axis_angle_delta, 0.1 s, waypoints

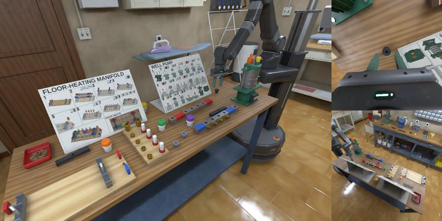R 561 125 842, 0 0 -100, 100 8 0, 43. Base. Camera 1131 1086 1297, -16 -84 -52, -98 21 -4

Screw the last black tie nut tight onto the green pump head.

position: -0.1 0.1 -3.2; rotation: -0.10 0.15 -0.98 0.6
base: 0.0 0.0 0.0
